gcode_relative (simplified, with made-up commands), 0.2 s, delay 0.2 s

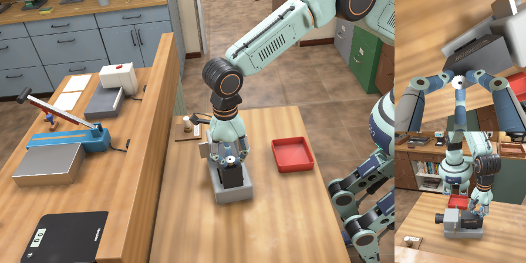R 569 213 955, 1 -1 -100, -83 -56 0, 22, tips 0 -19 148, 16 10 148, -17 10 148. Base. Camera 603 901 1594, 5 -79 -61, -99 4 -13

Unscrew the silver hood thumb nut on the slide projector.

G91 G1 X0.4 Y0.2 Z0.6 A0.0 B0.0 C2.0 S5.3
M100 (thumb) 0.0 5.8 -3.1
M100 (index) -7.1 -4.1 -5.2
M100 (middle) 7.1 -4.1 -5.2
